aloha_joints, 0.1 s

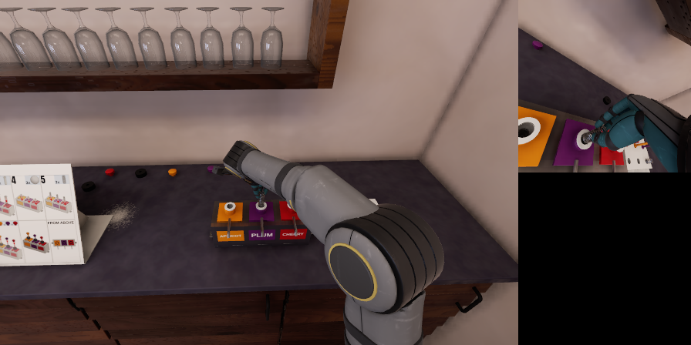R joints -7 16 22 94 -44 57 77, 524 133 186, 0 0 -100, 87 -50 0, 9, tips 13 27 105, 18 47 106, 3 51 106. Torso joints 578. Base. Camera 25 156 662, 78 -3 -63, -4 -100 0
[-0.124, 0.280, 0.375, 1.636, -0.770, 1.000, 1.343, 0.11, 0.013, 0.027, 0.105, 0.018, 0.047, 0.106, 0.003, 0.051, 0.106, 0.578, 0.000, 0.000, 0.000]

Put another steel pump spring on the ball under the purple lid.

[-0.125, 0.281, 0.374, 1.642, -0.773, 0.995, 1.348, 0.00, 0.013, 0.036, 0.103, 0.018, 0.042, 0.104, 0.003, 0.047, 0.104, 0.578, 0.000, 0.000, 0.000]
